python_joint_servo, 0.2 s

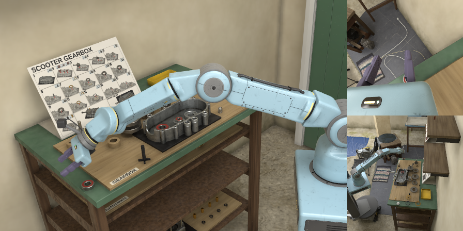R joints -6 64 10 51 34 15 114, 887 189 126, 76 37 -54, 50 -85 13, 55. Torso joints 491. Camera 289 1115 847, 21 -84 -50, -98 -20 -8
arm.servo_j([-0.102, 1.114, 0.180, 0.893, 0.601, 0.256, 1.991])
arm.gripper.move(0.055)
torso.move(0.491)

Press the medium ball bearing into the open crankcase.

arm.servo_j([-0.109, 1.137, 0.140, 0.829, 0.428, 0.424, 2.118])
